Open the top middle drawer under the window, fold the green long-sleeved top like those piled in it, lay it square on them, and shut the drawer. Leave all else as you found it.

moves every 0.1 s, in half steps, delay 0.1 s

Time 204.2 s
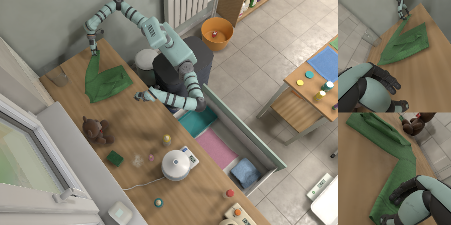C569 R356906531500600500492500400028t513519605i518559605m504560605e402866610 L453880415500600500595500468023t513478604i517443605m503443606e545854398

R501504496 L551496440500482500500
R501502496 L548494444500482500500
Ri500501500 L529496466
Rt500501500 L509498490
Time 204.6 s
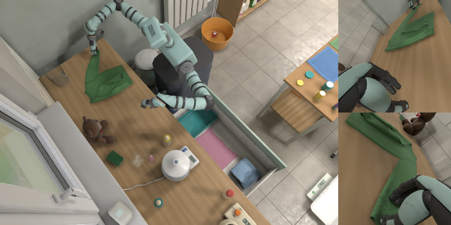C569 R356907530500600500492500400029t512518605i518559605m504560605e402867610 L462880404499600500598501479023t513478604i517443605m503443606e555855401

hold
hold
hold
Ri500501500 L501496502500498500500
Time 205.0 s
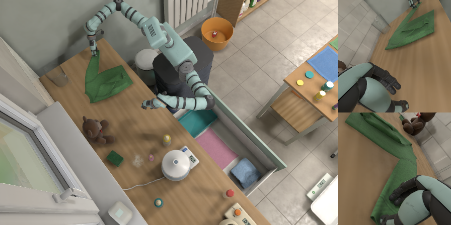C569 R356907530500600500492500400029t513518605i518559605m504560605e402867610 L462880404500600500598500479023t513478604i517443605m503443606e555855401

R500502500t500506500i500496500m500495500
R501502496
R502502492t500506500i500496500m500495500
R500502492t500506500i500495500m500495500
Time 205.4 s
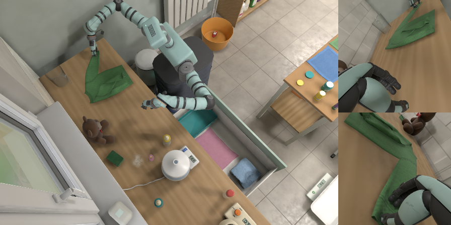C569 R356907529500600501492501400021t512522605i518555605m504555605e401867609 L462880404500600500598500480023t513478604i517443605m503443606e555855402

R500502492t500506499i500496500m500495500
R500502492t500506499i500496500m500495500
R499502494t501506499i500496500m500495500
R501502496t501505500i500496500m500496500
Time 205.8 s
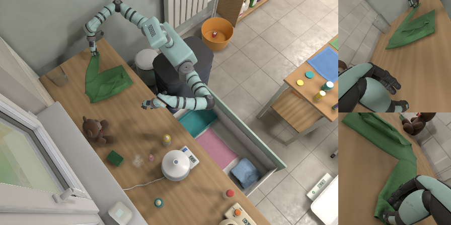C569 R356907527500600501492501400009t512527604i518549605m504548605e400869608 L462880404500600500598500480023t513478604i517443605m503443606e555855401

R500502498i500496500m500496500
R500502498t500504500i500496500m500496500e497500495
Rt500505500i500496500m500495500
Rt500506500i500495500m500495500
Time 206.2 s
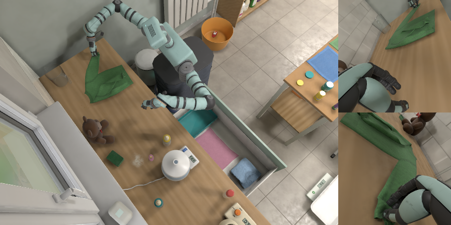C569 R356907526500600500492500400002t512529605i518545605m504544605e400868608 L462880404500600500598500480023t513478604i517443605m503443606e555855401

Rt500502500i500495500m500495500
Ri500494499m500495500
Rt501512496i499494498m500497498
Rt503528489i498485493m501493495
Rt506540478i497477487m501488492
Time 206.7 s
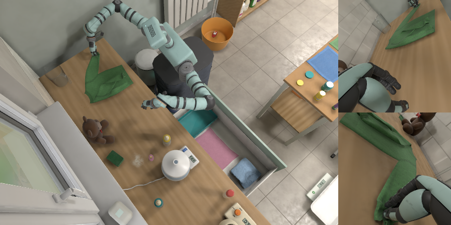C569 R356907526499600500492500400000t512529605i518541605m503540605e400868608 L462880404500600500598500480023t513478604i517443605m503443606e555855401

Rt506542474i497475484m501487491
hold
hold
Rm501487492
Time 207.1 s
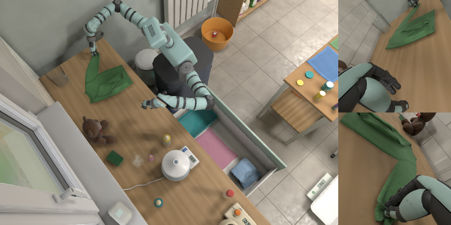C569 R356907527500600500492500400000t513532605i518542605m503540605e400868608 L462880404500600500598500480023t513478604i517443605m503443606e555855401

R500494498t506540475
R501482494
R502472492498498500500
R504468493
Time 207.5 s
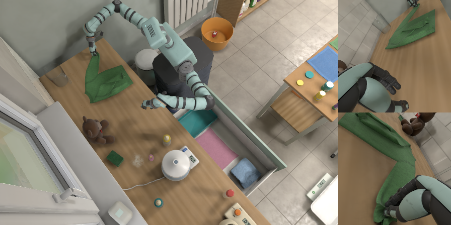C569 R356904525500600500492500400000t513532605i518542605m504540605e399868607 L462880404500600500598500480023t513478604i517443605m503443606e555855401

R506466491
R507464489
R506458485
R507450479
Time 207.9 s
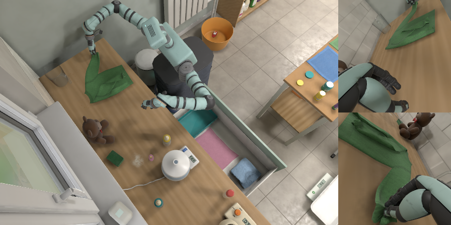C569 R357896522500600500493500400000t513532605i518542605m504540605e397867604 L462880404500600500598500480023t513478604i517443605m503443606e555855402

R510446474
R515444473
R515446471
R516448469
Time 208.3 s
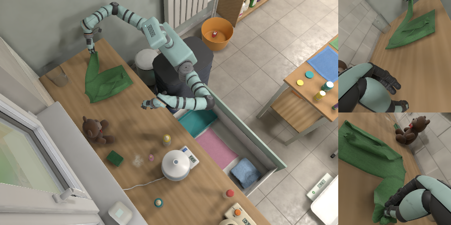C569 R359885516500600500493500400000t513532605i518542605m504540605e394866598 L462880404500600500598500480023t513478604i517443605m503443606e555855402

R517450465500502500500
R518450457
R520452451500502500500
R521456447500504500500
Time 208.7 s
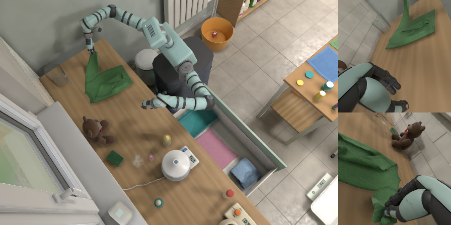C569 R363874507500600500491500400000t513532605i518542605m504540605e390863589 L462880404500600500598500480023t513478604i517443605m503443606e555855402

R521460445
R524464444498502501500
R518474457498502501500
R510486482
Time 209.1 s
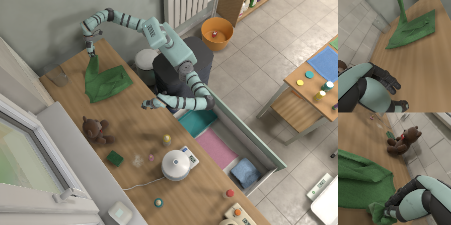C569 R367867495500600500489500401000t513532605i518542605m504540605e388860578 L462880404500600500598500480023t513478604i517443605m503443606e555855402

hold
hold
hold
hold
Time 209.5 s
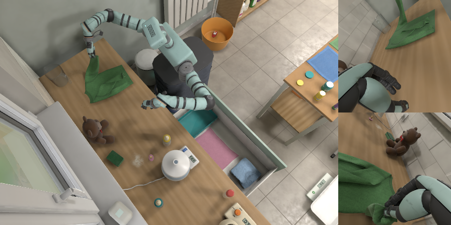C569 R368867495500600500489500401000t513532605i518542605m504540605e388860578 L462880404500600500598500480023t513478604i517443605m503443606e555855402

hold
R499500504
hold
hold
hold
